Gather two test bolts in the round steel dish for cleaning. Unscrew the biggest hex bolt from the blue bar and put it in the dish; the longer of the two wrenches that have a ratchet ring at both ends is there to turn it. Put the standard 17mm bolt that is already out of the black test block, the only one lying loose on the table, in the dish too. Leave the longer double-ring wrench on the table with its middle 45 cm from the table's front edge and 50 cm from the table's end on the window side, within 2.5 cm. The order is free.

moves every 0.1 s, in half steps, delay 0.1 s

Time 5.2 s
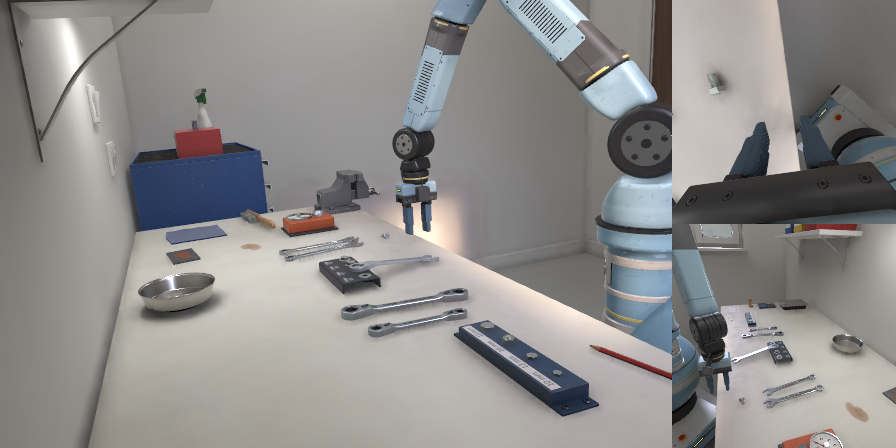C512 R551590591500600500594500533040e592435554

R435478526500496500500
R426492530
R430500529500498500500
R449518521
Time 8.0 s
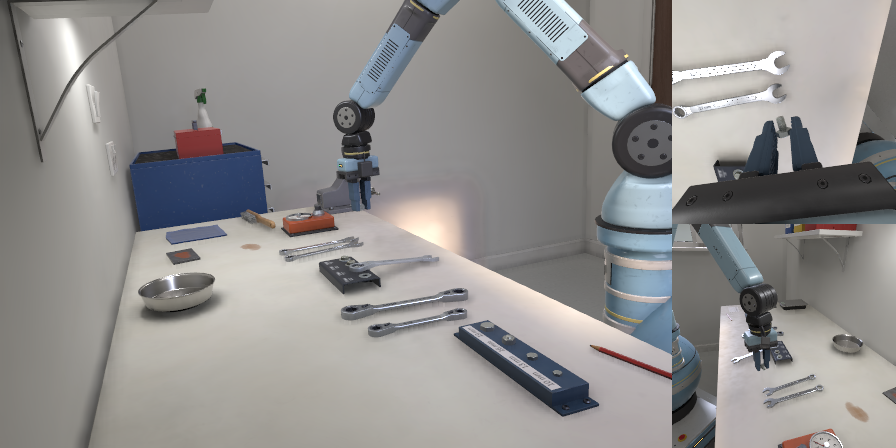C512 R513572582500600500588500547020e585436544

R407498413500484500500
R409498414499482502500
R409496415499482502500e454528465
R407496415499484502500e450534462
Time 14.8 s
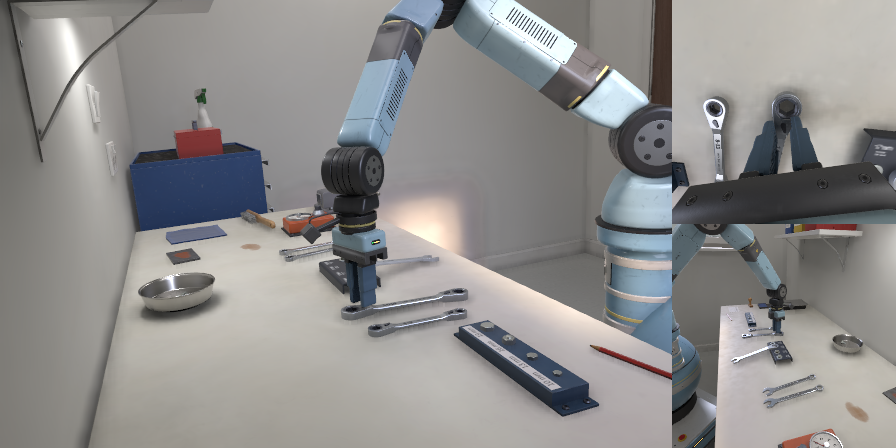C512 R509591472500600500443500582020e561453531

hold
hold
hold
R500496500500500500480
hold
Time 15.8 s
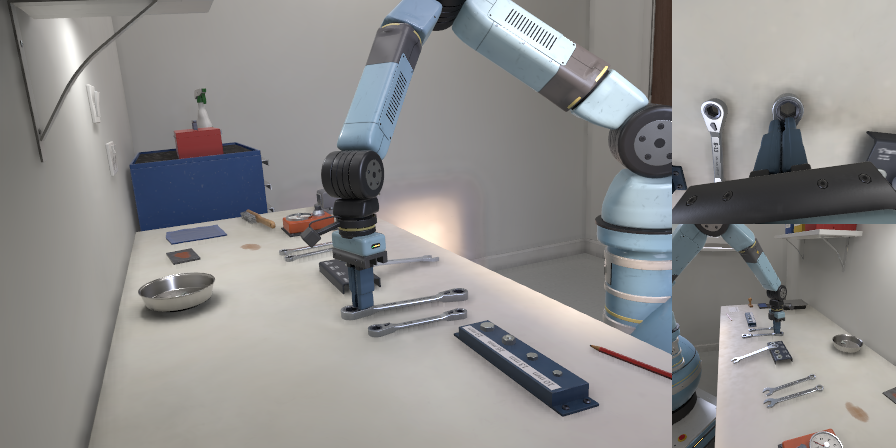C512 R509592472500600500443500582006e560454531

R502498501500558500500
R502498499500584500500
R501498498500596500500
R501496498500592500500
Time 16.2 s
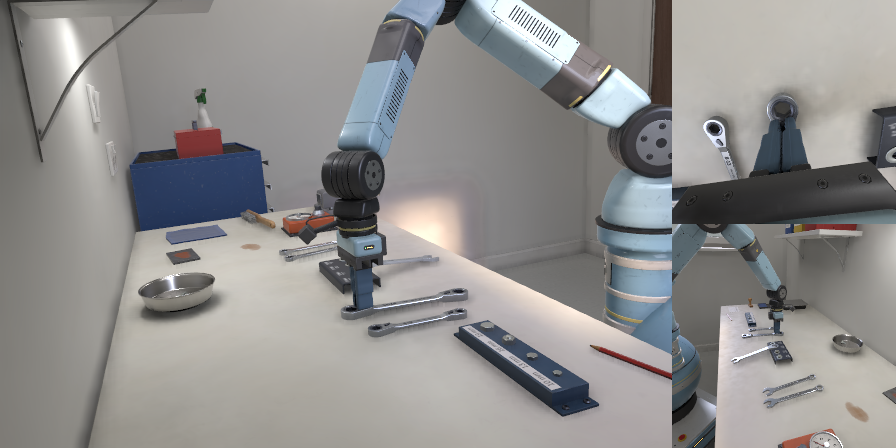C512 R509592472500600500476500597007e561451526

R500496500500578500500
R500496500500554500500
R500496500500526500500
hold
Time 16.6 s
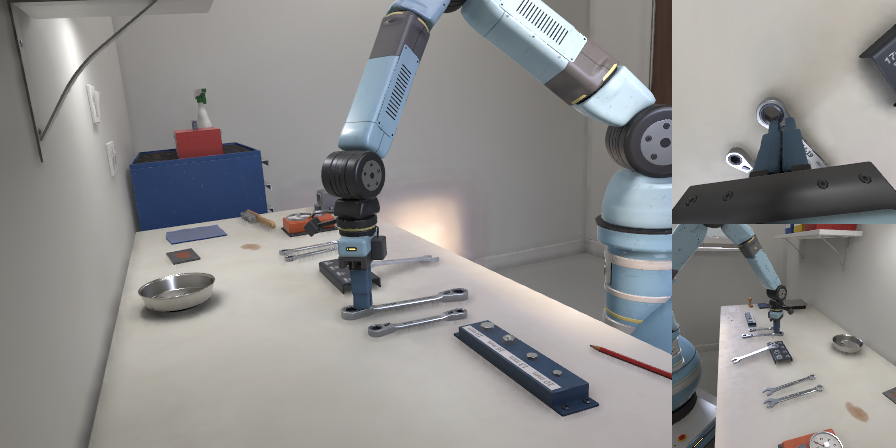C512 R509592472500600499532501595007e563448518

hold
R502496499500500500539
hold
hold
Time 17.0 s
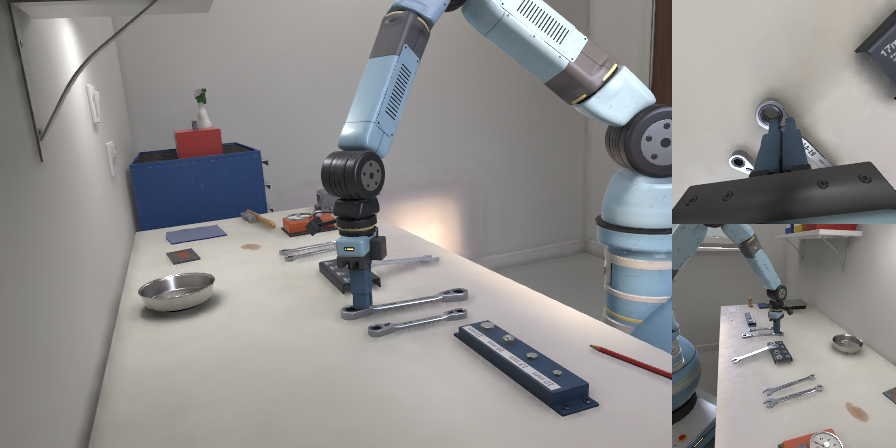C512 R509592472500600499535501594009e563448518

R500498500
hold
hold
hold
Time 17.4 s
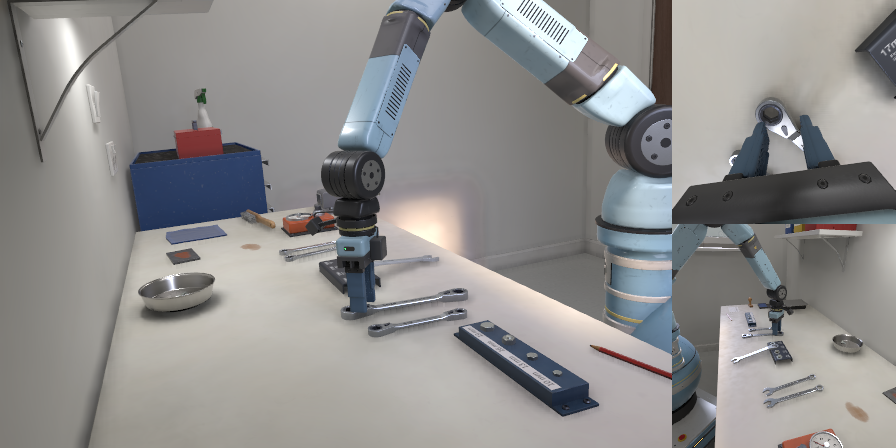C512 R509592472500600499535501594045e563448518

hold
R500496500502496501500
R494496498502480501500
R488494497500462500500
R484494498500448500500
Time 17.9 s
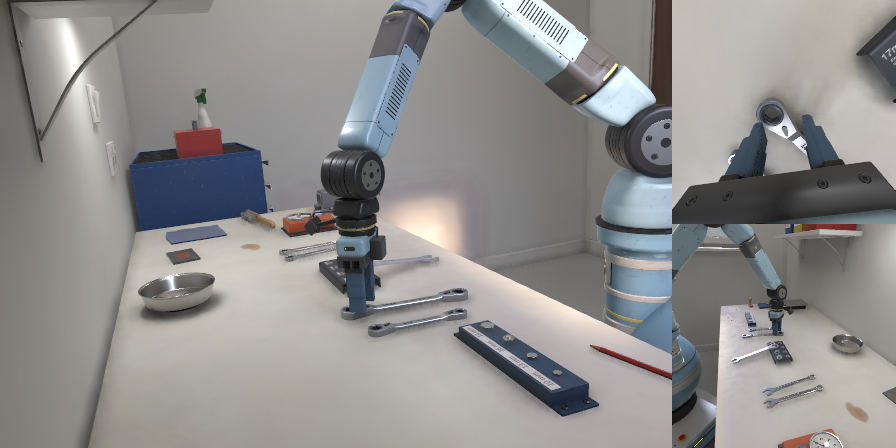C512 R508592471500600500529500596046e563448518

R480494497500440500500
R481500495500444500500
R486506496500456500500e486520515
R493514496500476500500
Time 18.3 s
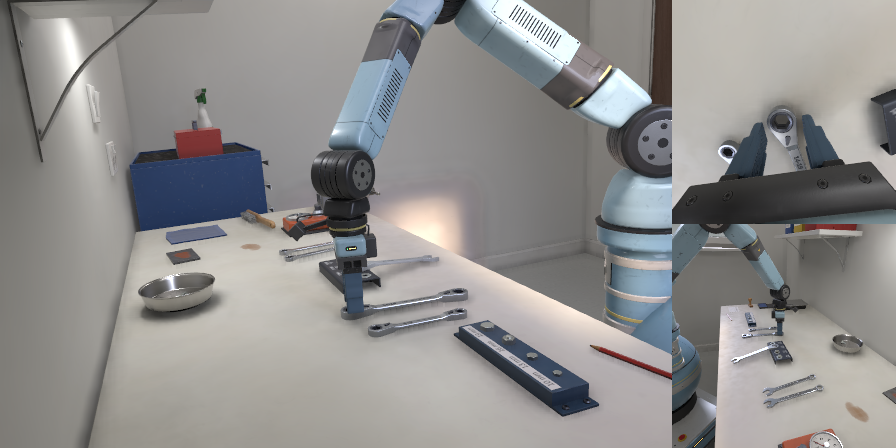C512 R504592471500600500489500599046e560453524

R498520499500492500500
R500514500
hold
R502498501
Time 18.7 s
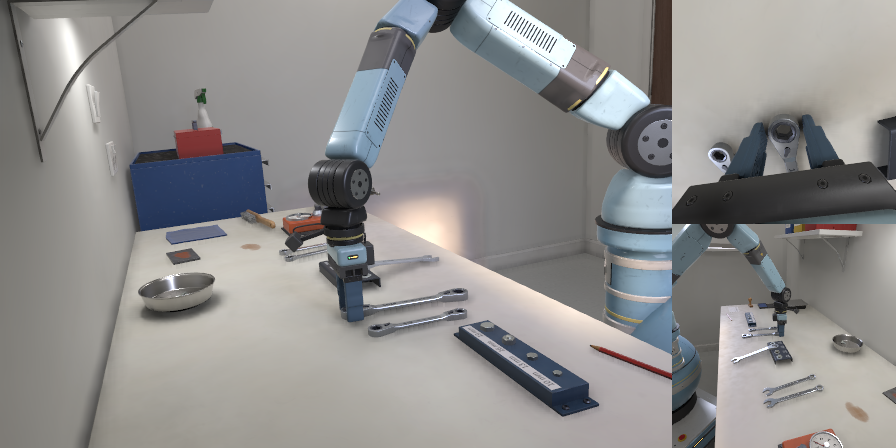C512 R503595470500600500478500598046e557456525

hold
hold
hold
R500498500500500500496
hold
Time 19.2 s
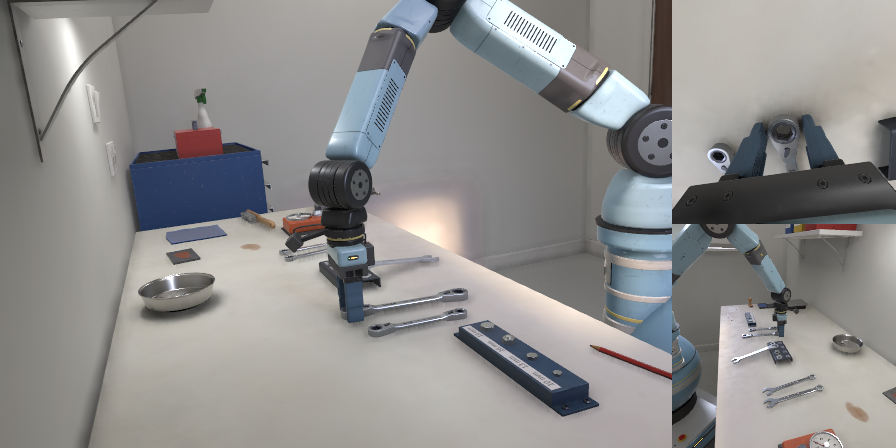C512 R503595471500600500479500598046e557456525

hold
R502496499500500500496
hold
R500496500500500500496
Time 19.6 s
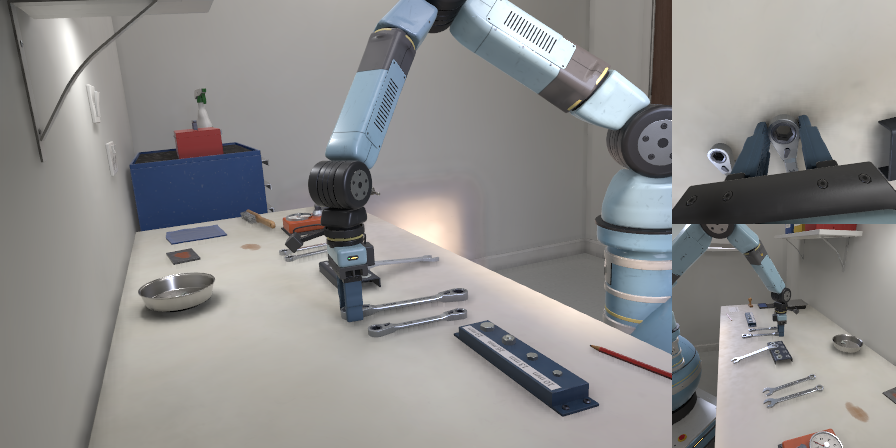C512 R503595470500600500479500598038e557456525

R500498500
hold
R500484500
R498460499500500500496
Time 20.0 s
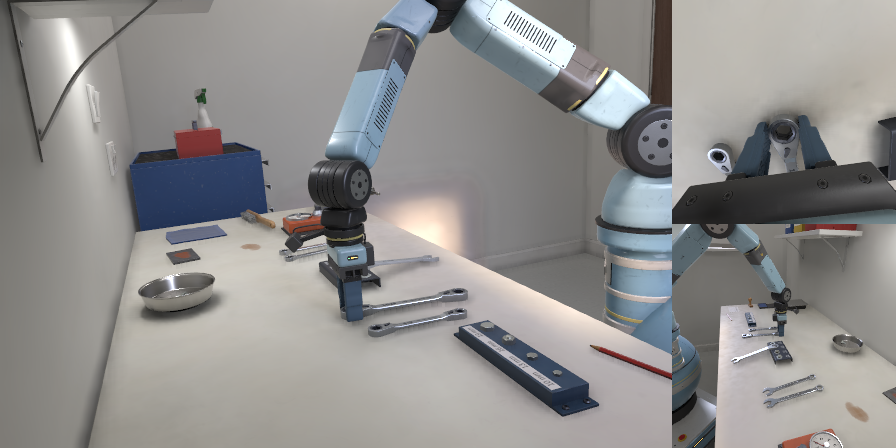C512 R503595471500600500479500598037e557456525

R490432499
R480408499
R468394498
R459390497
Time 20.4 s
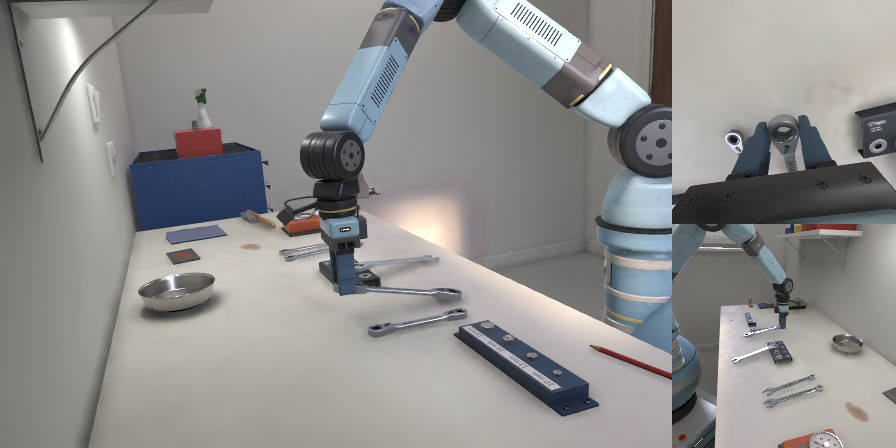C512 R500580471500600500479500598037e562451527

R457392497
R461390498
R471392499
R486400498
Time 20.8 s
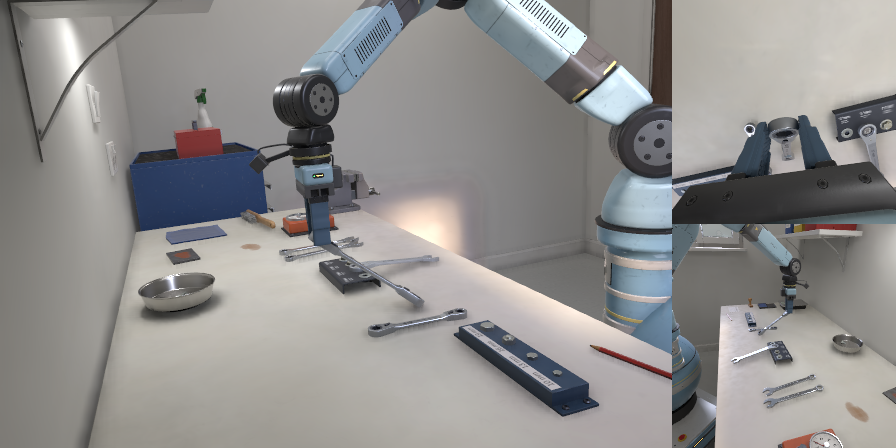C512 R492558470500600500479500598037e568445529

R496418501
R504444501
R522468504
R549486509
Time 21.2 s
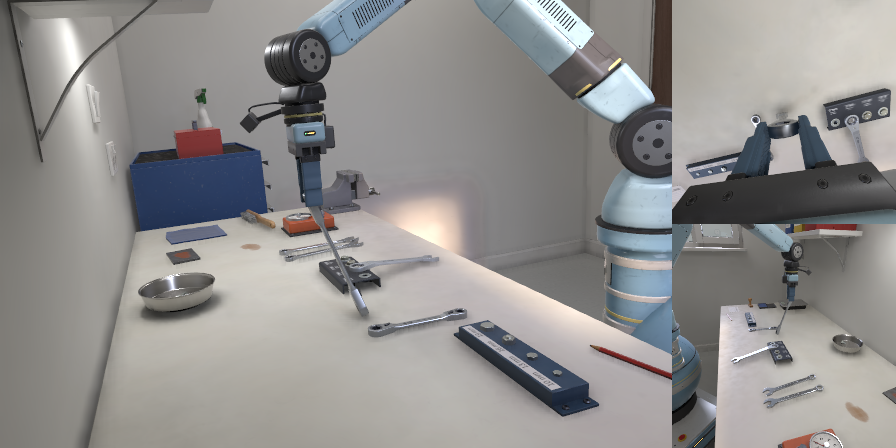C512 R491543470500600500479500598037e574440529

R574492516
R590498520
R600504521
R608508523
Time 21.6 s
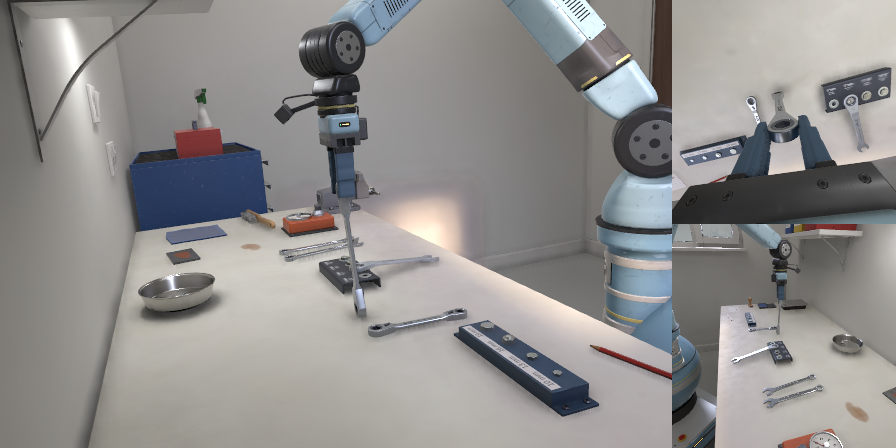C512 R507542474500600500479500598037e585432530

R610520523
R606534522
R598546520
R592558519e534482488
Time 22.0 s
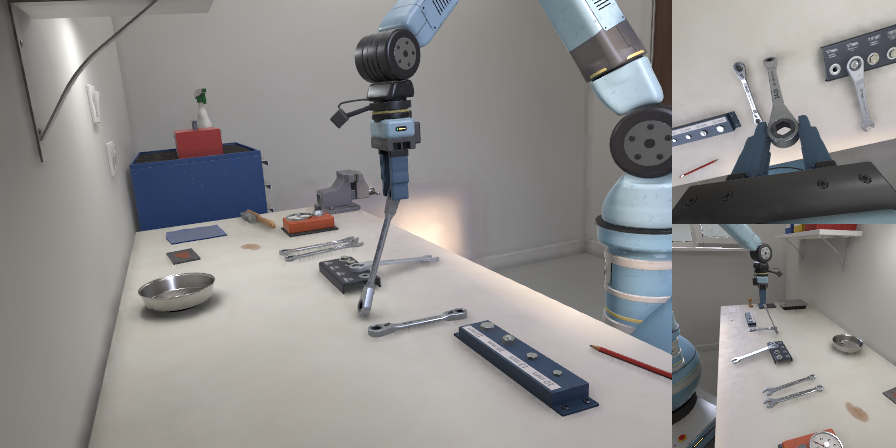C512 R529547479500600500479500598037e601423531

R587570517e516490488
R578576517
R569582514
R559590512
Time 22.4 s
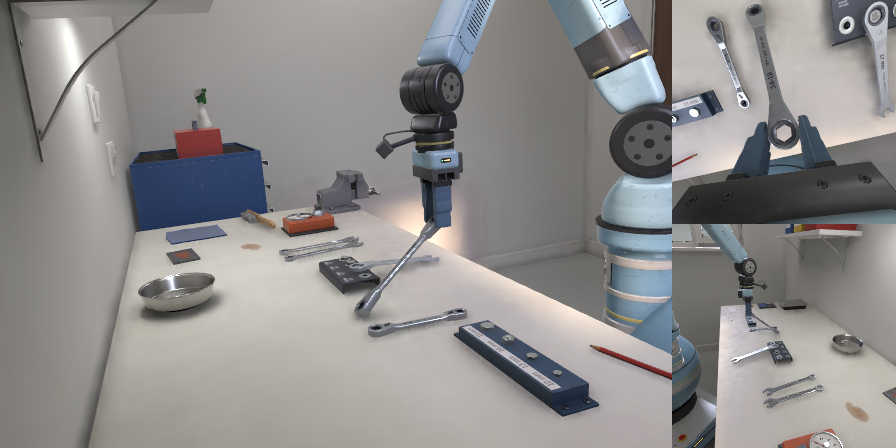C512 R547563483500600500479500598037e605420528

R547594511
R535592507
R526582505
R518568503
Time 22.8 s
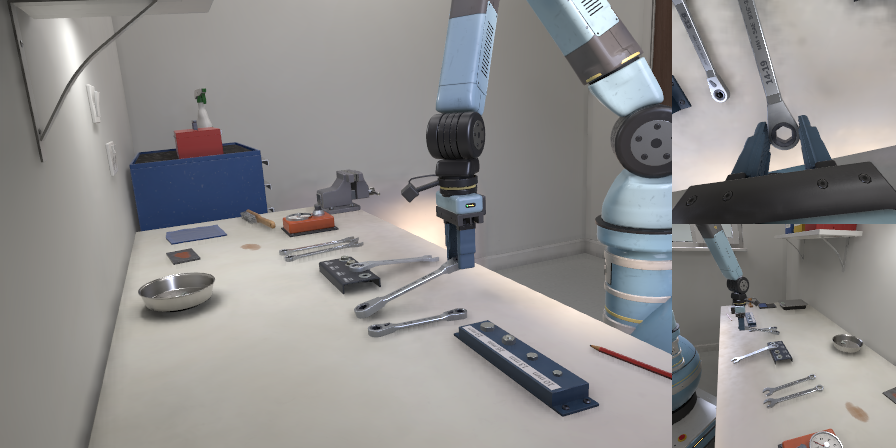C512 R556583485500600500479500598037e593426526

R510552501
R504536501
R502520501
hold
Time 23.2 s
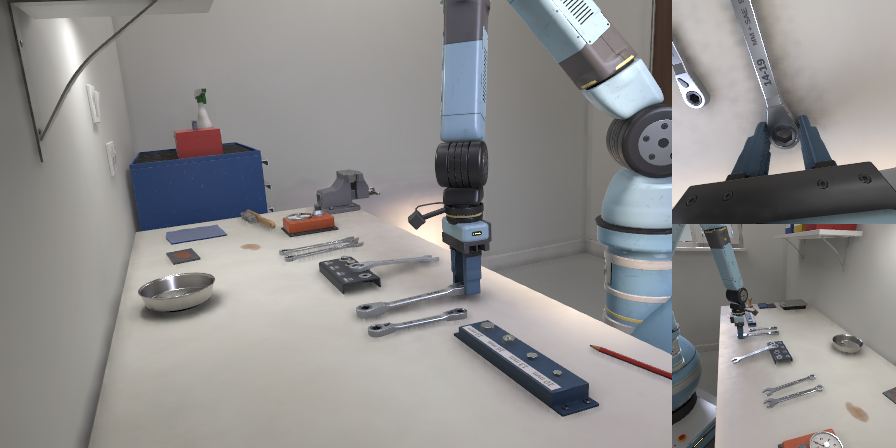C512 R558594485500600500479500598037e582432519

hold
R500498500
hold
hold
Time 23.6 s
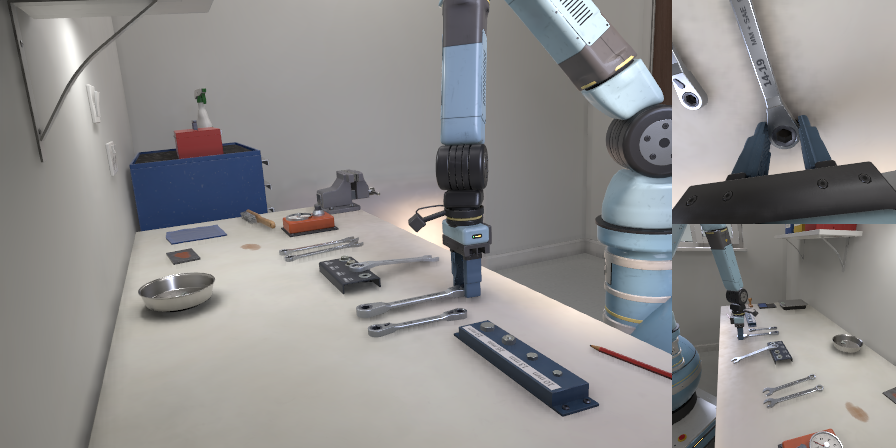C512 R558595485500600500479500598036e581432518

hold
hold
hold
R500498500
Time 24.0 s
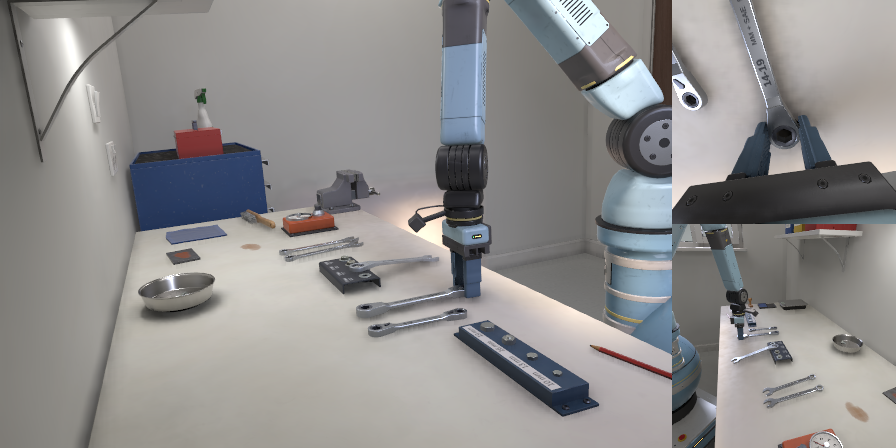C512 R558595485500600500479500598036e581432518

hold
hold
R500498500500500500510
R500498500500500500508
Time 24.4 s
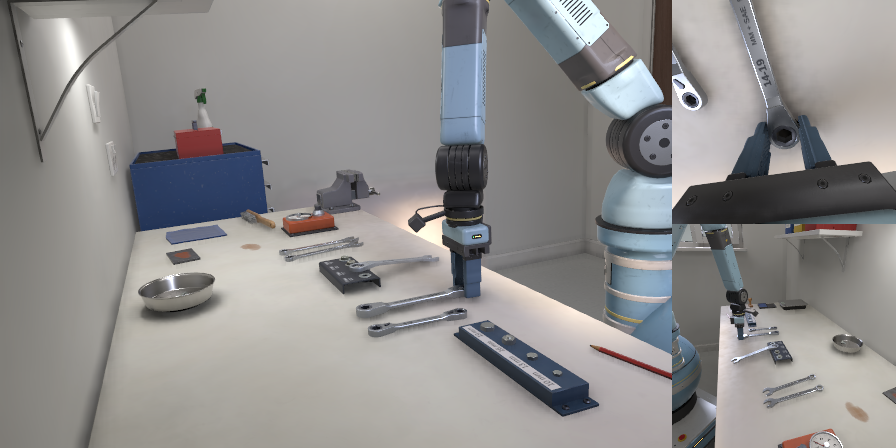C512 R558595485500600500479500598036e581432518

hold
hold
R500498500
hold
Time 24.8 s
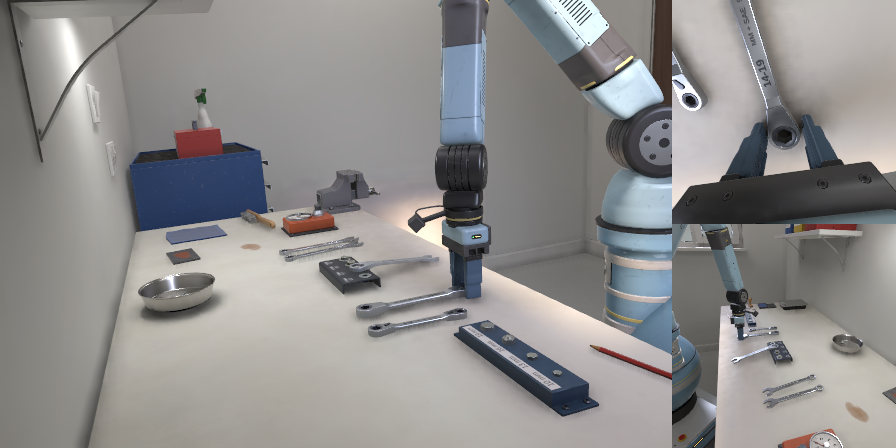C512 R558595485500600500479500598044e581432518

R486498496500494500500
R462496488500486500500
R435498479500484500500
R412498472e462532517
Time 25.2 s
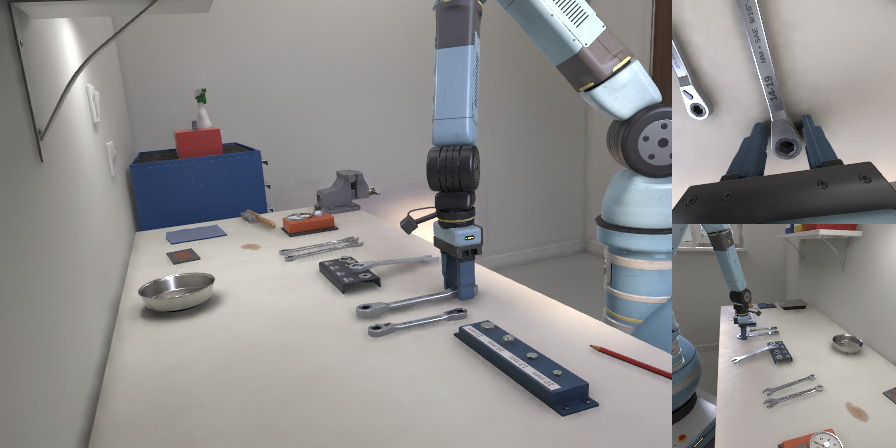C512 R552595483500600500472500596044e579434520

R401498469e457538513
R397498466
R410500472
R433500478
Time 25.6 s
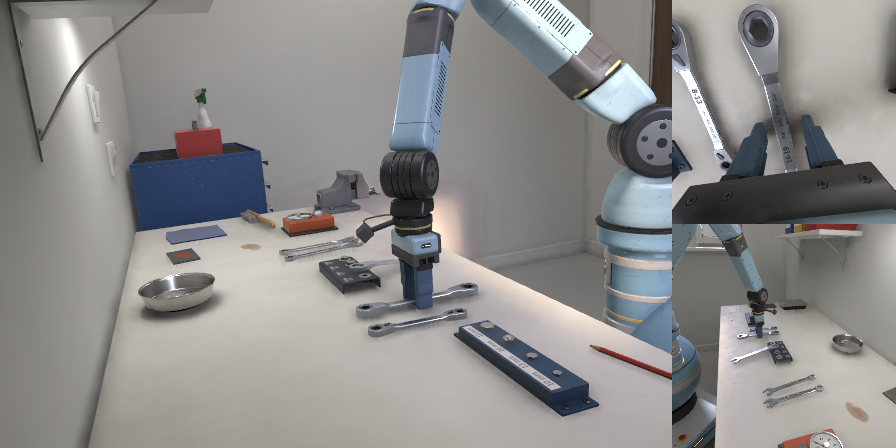C512 R531595477501600500470500595044e570442524

R460500487499500502500
R483500493
hold
hold
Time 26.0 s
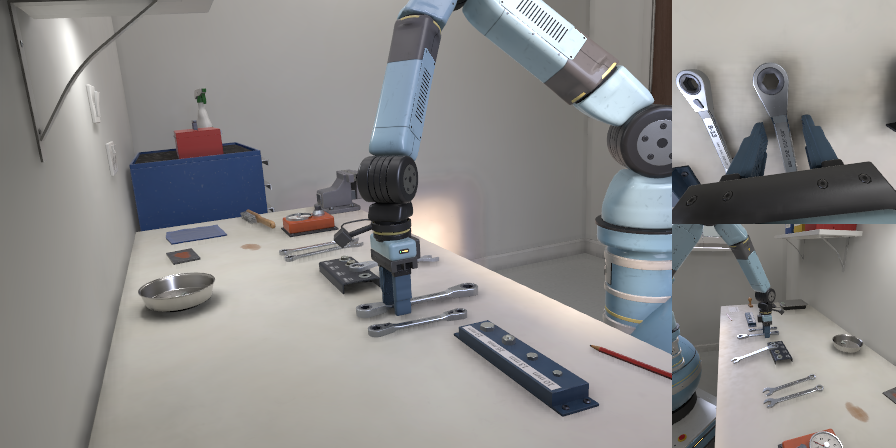C512 R524596474500600500470500595044e565447524

hold
hold
R500496500500500500460
R500496500500500500460
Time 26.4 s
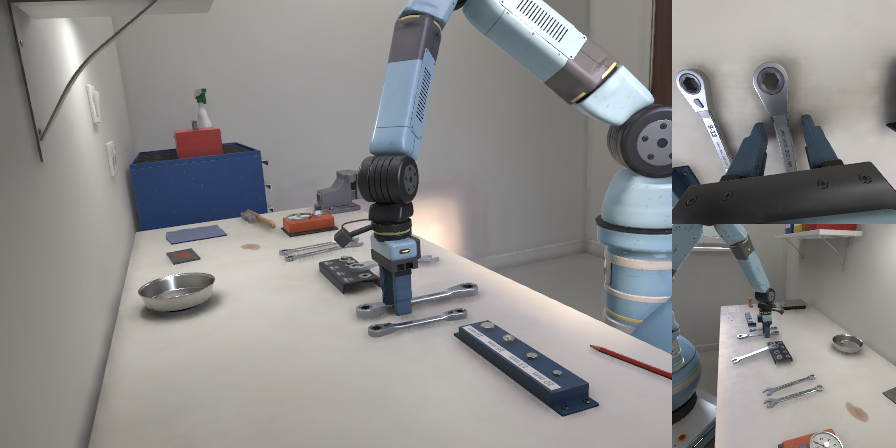C512 R524596474500600500470500595044e565447524

R500498500500500500460
R502498499500500500467
hold
hold
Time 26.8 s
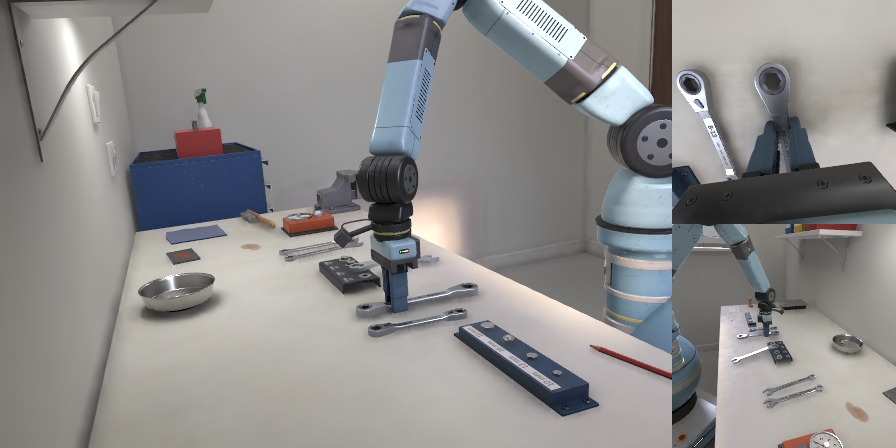C512 R524596474500600500470500595017e565447524

R500492500
R500470500
R502442501
R506418500500508500500
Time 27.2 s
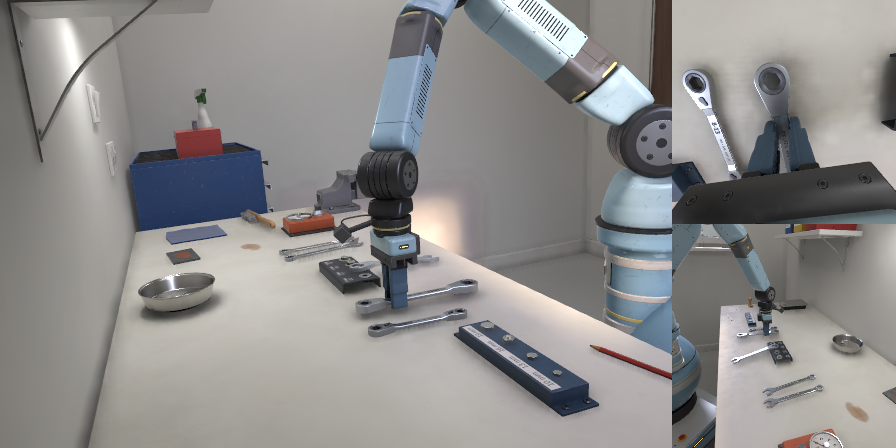C512 R524592474500600500470500595017e567446525

R515410498500522500500
R533432494500550500500
R552464493501576498500
R560486491501588498500
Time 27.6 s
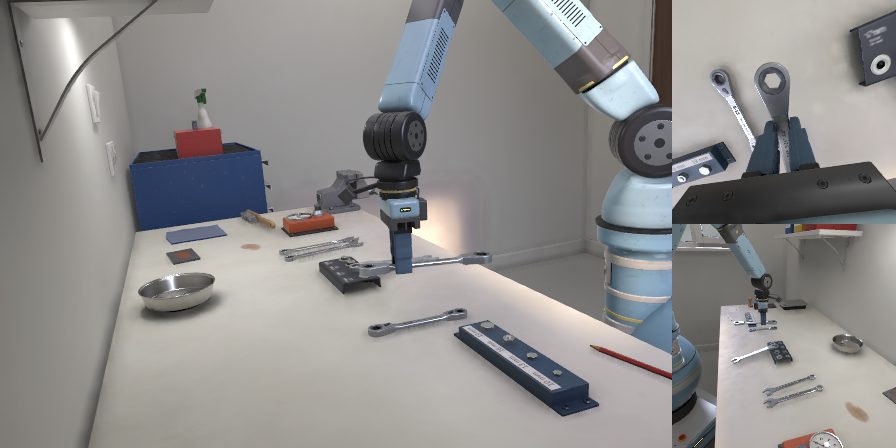C512 R529578474499600499497501600017e579435525

R560494491501592498500
R560496491501592498500
R562496492501592498500
R562496492500590500500
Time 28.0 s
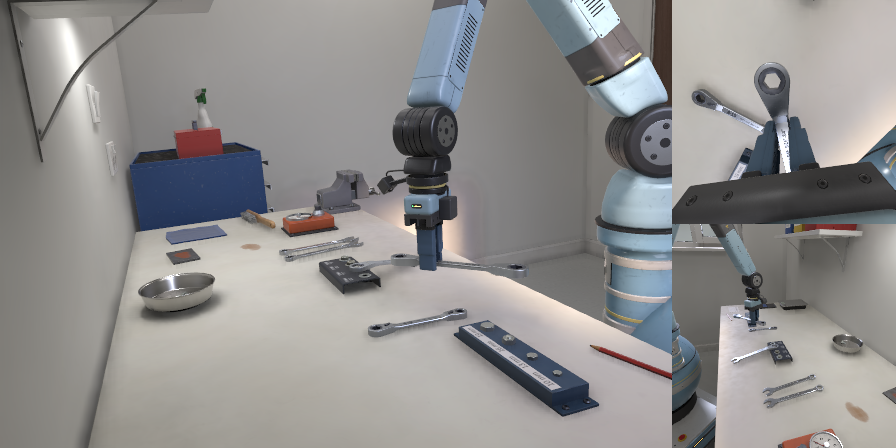C512 R541577472500600500561500579017e589427514

R560496491500590500500e544476445
R560494491501592498500
R560494491499592498500
R560500493499588498500
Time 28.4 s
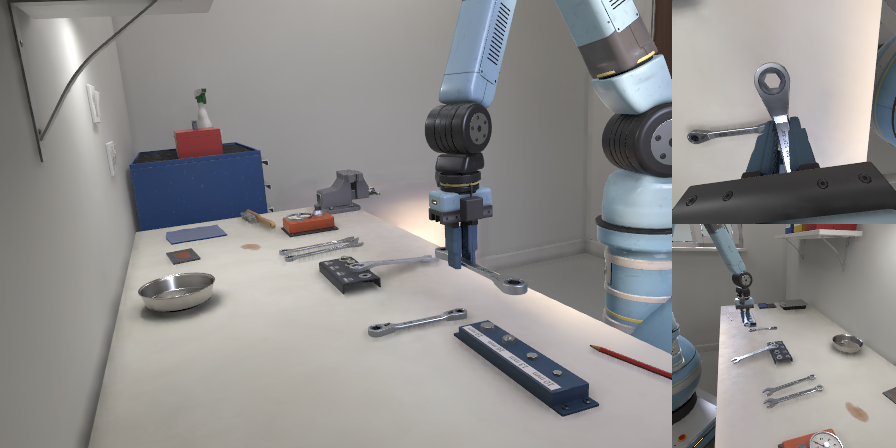C512 R554577470500600500597500523017e598422502

R556506492500582500500
R541522494500560500500
R526536497498536499500
R511542499
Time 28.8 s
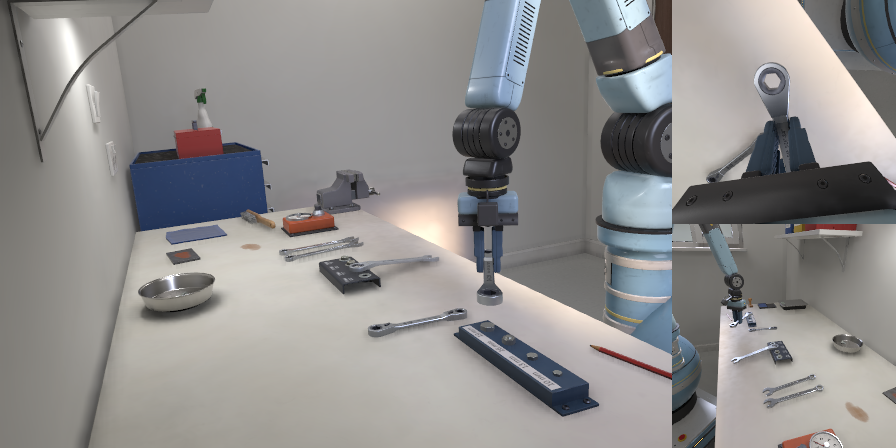C512 R564581469500600500596500471017e603420494

R504536499500504500500
R500520500
R501504498
hold
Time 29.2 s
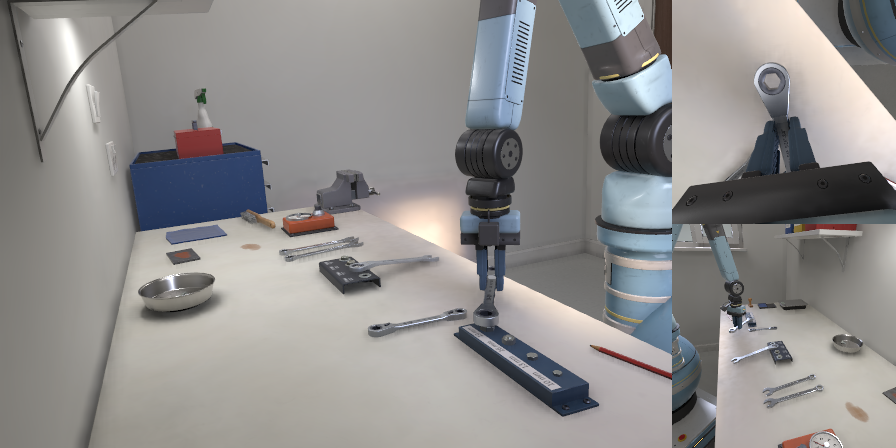C512 R565588469500600500594500467017e596424489

hold
R498500501498496499500
R493504502498492499500
R496504501499496502500
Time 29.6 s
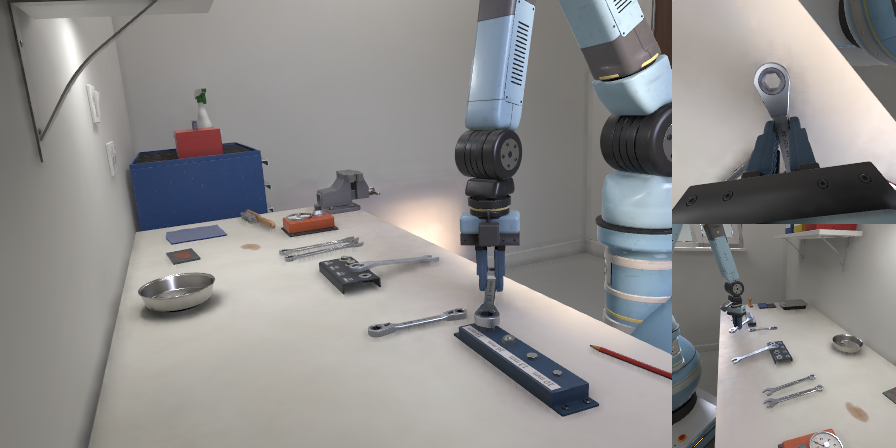C512 R565588469500600500595500469017e596424490

R503502497499502502500
R505502495500504500500
R505502497500504500500
R500500500500500500500
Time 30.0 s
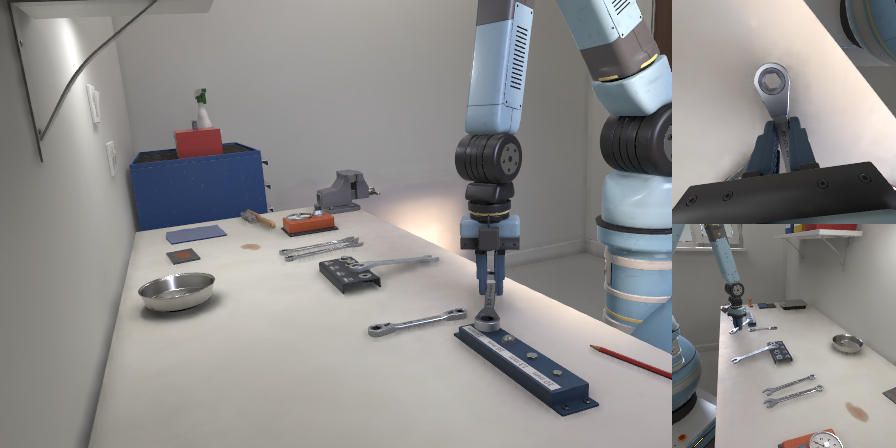C512 R565590469500600500595500468017e594425488

R495498503498494501500
R490498506498492499500
R491498504500492500500
hold
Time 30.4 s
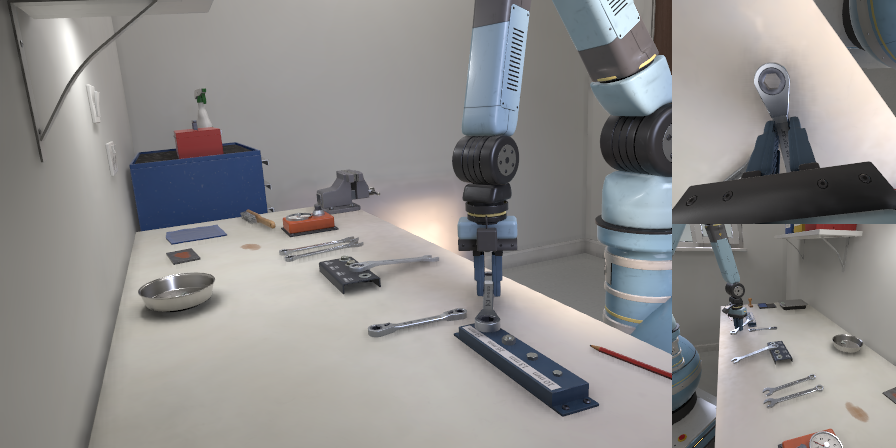C512 R563590469500600499596500472017e593426489

R500496500502502501500
R504496499502506501500
R507496498500506500500
hold
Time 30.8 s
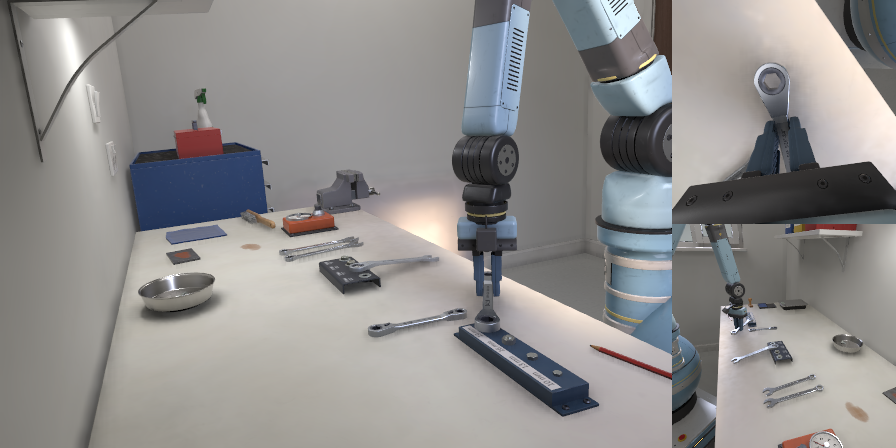C512 R564590469500600500596500471017e593426489

hold
hold
R495498503500496500500
R486496505500490500500
R482494506502486501500
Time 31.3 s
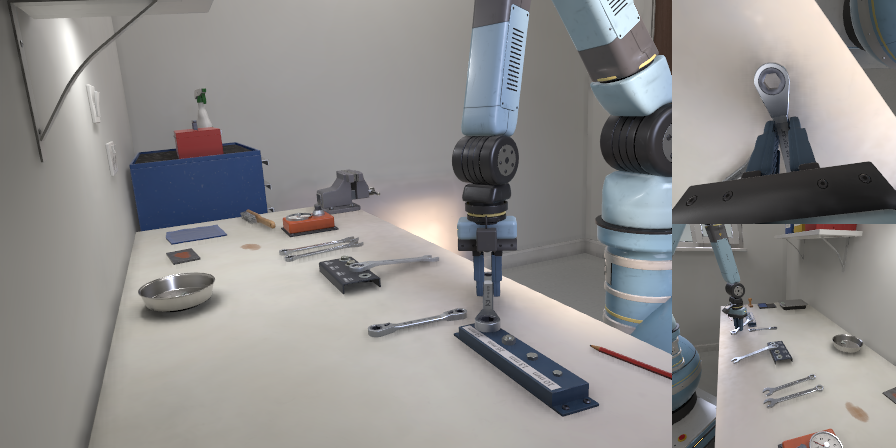C512 R563590470500600499596500473017e593426490

R482494506502486501500
R484496504500488500500
R478498504499484502500
R474496505501482502500
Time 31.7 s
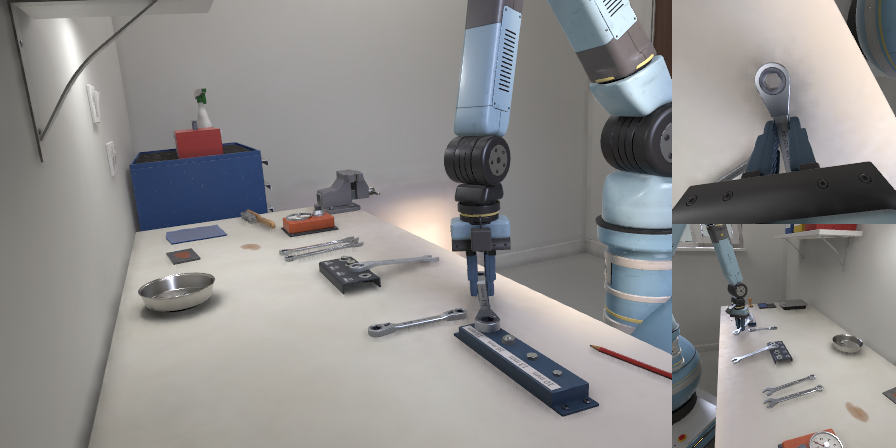C512 R561590470501600499598499481017e591427492

R469496506501482504500
R463496507501480504500
R464496505501480504500
R464496503501480504500
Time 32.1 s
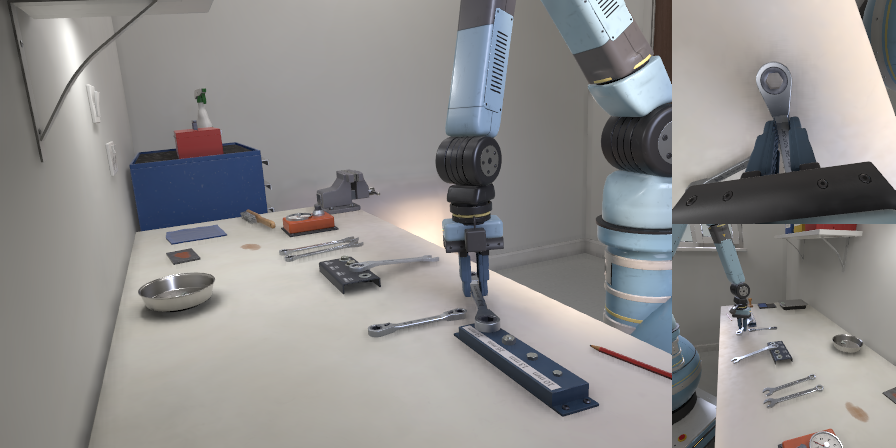C512 R557590471502600500600498491017e589428495

R462496502501476504500
R454498500499470504500
R449496499499464504500
R440496492499456504500
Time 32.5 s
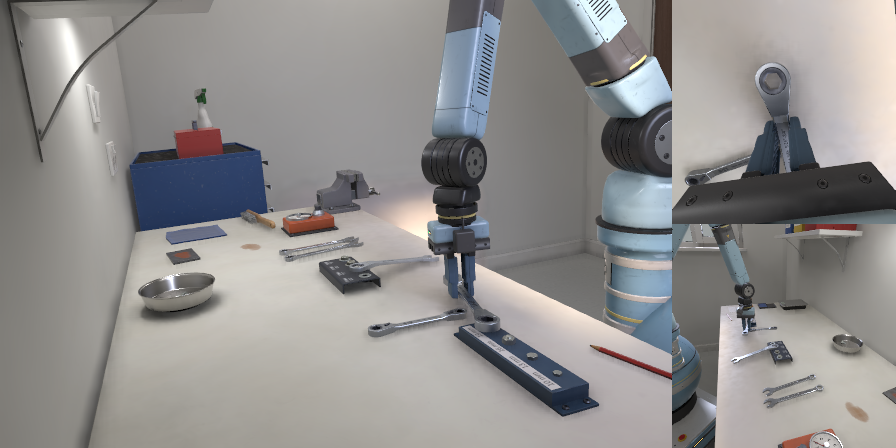C512 R551590471502600500600498508017e585429498

R433496486499448504500
R418498472499434502500
R411498455499422502500e447540519
R411496437499416502500e443546512
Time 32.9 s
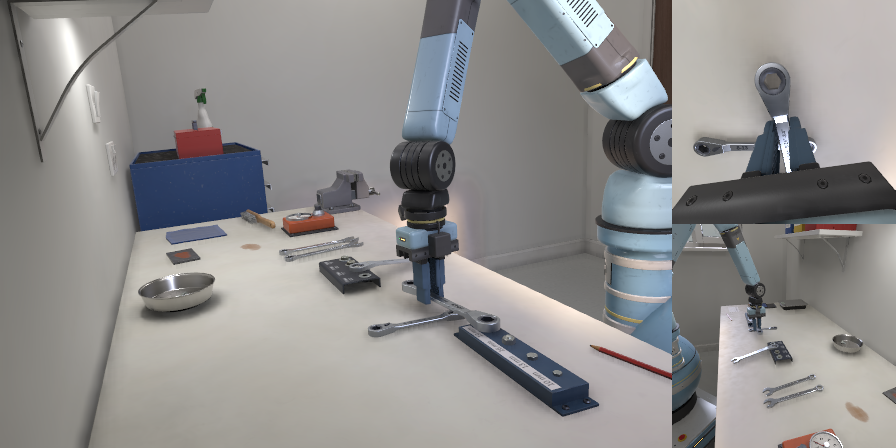C512 R535590466501600500586499550017e578434503

R421494423501414504500
R435496412499414502500
R452498402498414501500
R466498396498414501500
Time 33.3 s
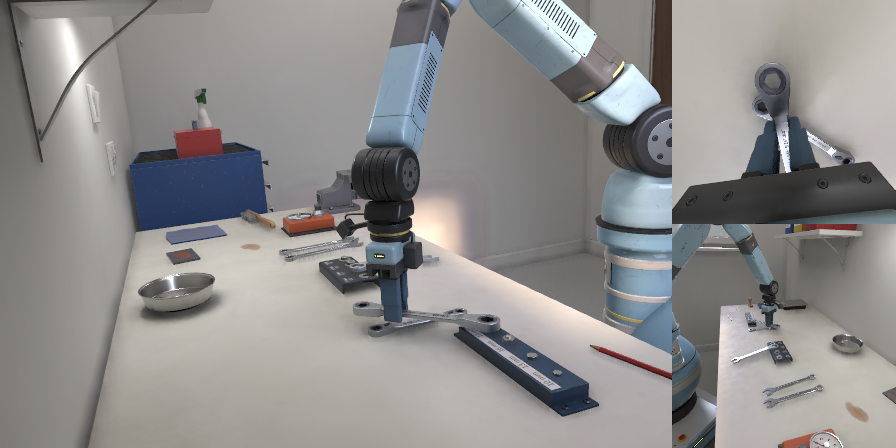C512 R520590449501600500539499592017e566445505

R483496392499414502500
R502496391499414502500
R518496393498414501500
R536496396498412501500
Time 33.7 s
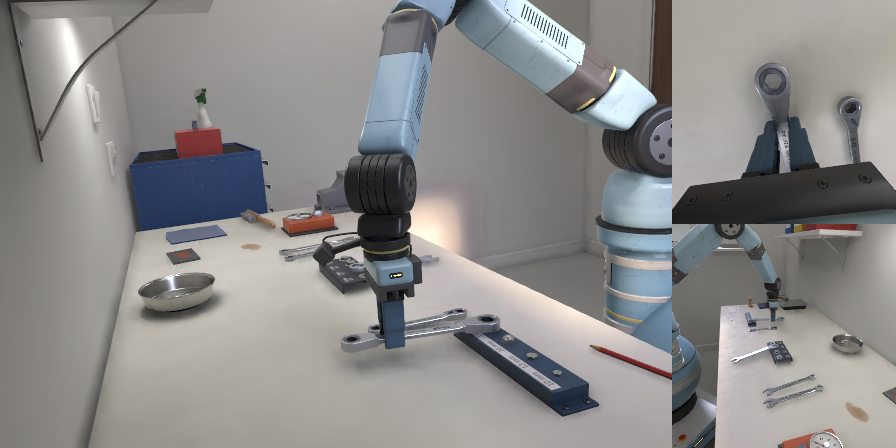C512 R518590426500600500477500597017e556456501

R553496404499414502500
R555496426499426502500
R549496449498444499500
R530496473498468499500
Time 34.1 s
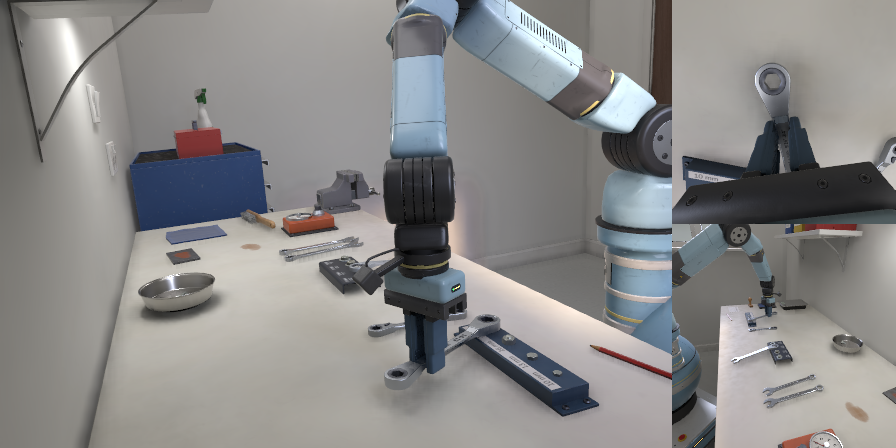C512 R528590408500600500428500569017e552462493

R513498491500488500500
hold
hold
R474498526500528500500
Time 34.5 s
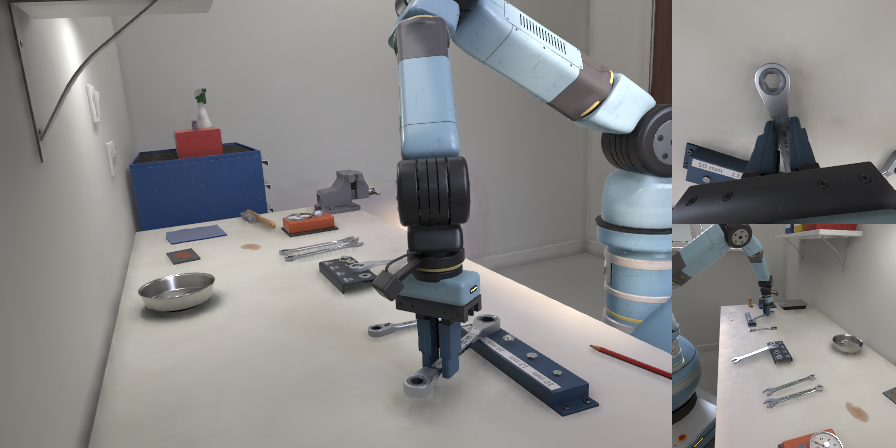C512 R530590406500600500422500563017e552463491

R450496557500560500500
R436496593500588500500
R444498617500602500500
R465496640500612500500
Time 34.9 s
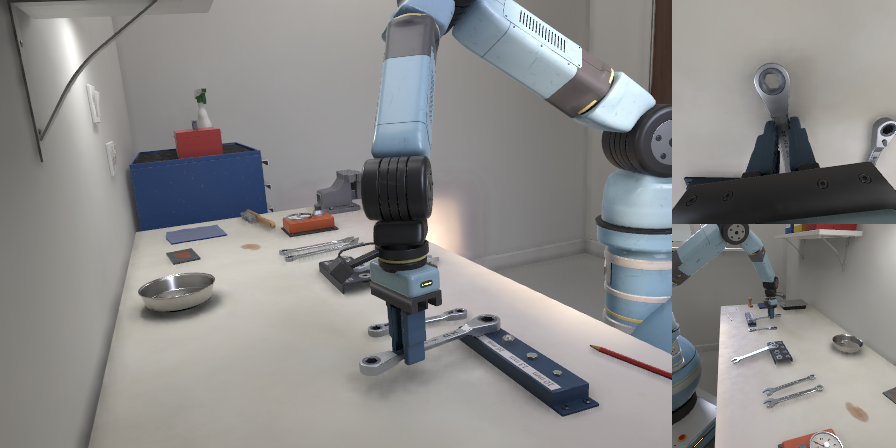C512 R520590420501600499461501592017e553460497

R494494645501614502500
R526494642504612501500e563428521
R554496630502610499500e568430508
R582494617502612499500
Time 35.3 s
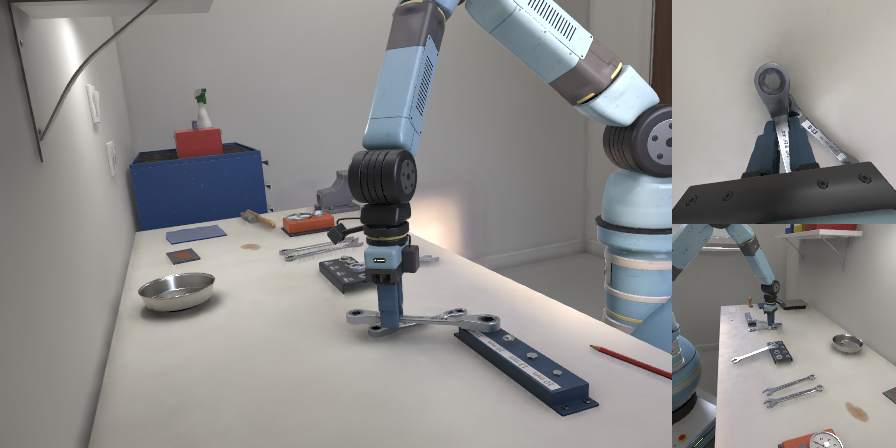C512 R521591450500600499544501590017e563447505

R604494598502612499500
R623494572502612499500
R635496546501612498500
R632494519501604498500
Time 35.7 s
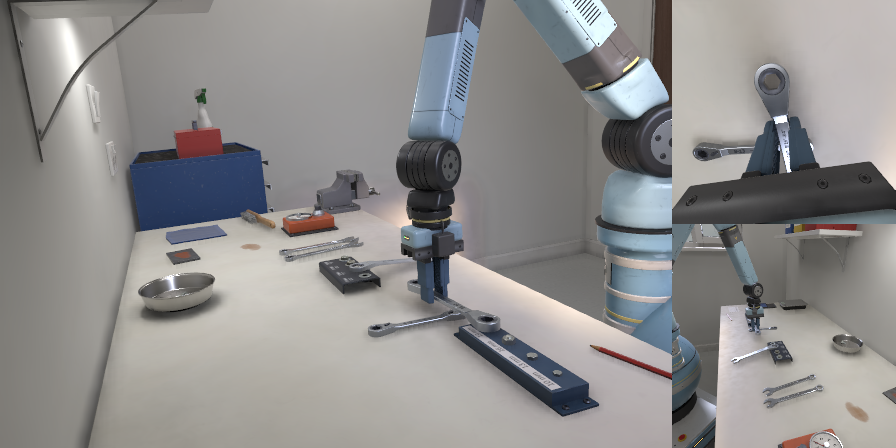C512 R543590469499600500596501527017e580433502

R622496491501596498500
R608496475501586498500
R592498465500576500500
hold
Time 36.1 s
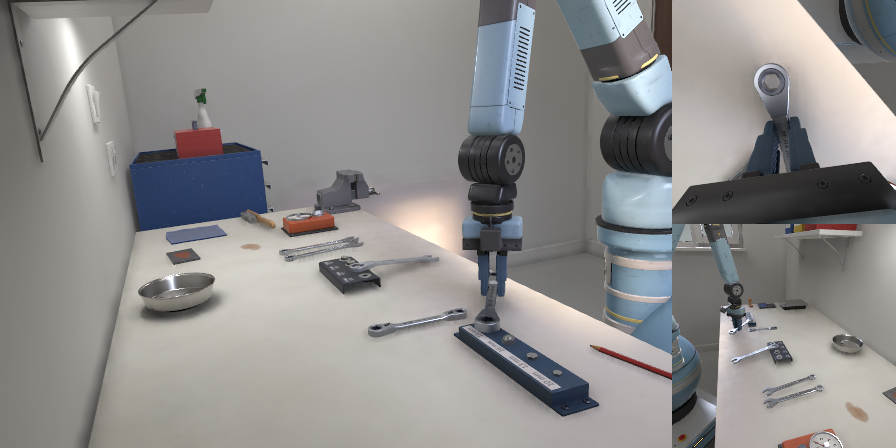C512 R568590468499600500591501460017e594425488

R484496506501484498500
R429496526501438498500
R400498527501418498500
R387498513500410500500e437530566
